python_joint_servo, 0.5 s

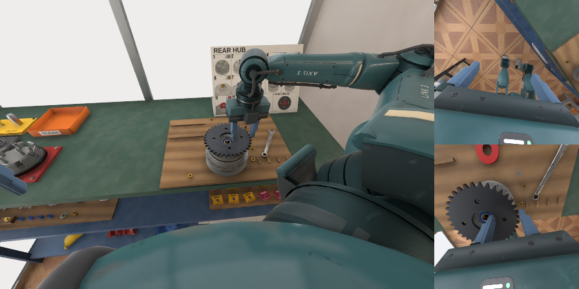R joints 115 83 -114 126 -88 89 -110, 340 -347 131, 0 0 -100, -46 -89 0, 51. L joints 106 48 -82 116 -71 103 -109, 378 176 261, 0 0 -100, 0 -100 0, 110. Torso joints 406. Base. Head -38 47. Camera 93 -50 484, 54 -42 -73, -61 -79 0
right.servo_j([1.999, 1.444, -1.993, 2.200, -1.529, 1.546, -1.917])
right.gripper.move(0.051)
left.servo_j([1.846, 0.833, -1.423, 2.017, -1.244, 1.801, -1.904])
left.gripper.move(0.110)
torso.move(0.406)
base.move(0.000, 0.000, 0.000)
head.move(-0.662, 0.814)

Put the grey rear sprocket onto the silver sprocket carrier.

right.servo_j([1.991, 1.459, -1.994, 2.207, -1.537, 1.526, -1.940])
right.gripper.move(0.041)
left.servo_j([1.846, 0.835, -1.423, 2.019, -1.245, 1.801, -1.904])
head.move(-0.659, 0.813)
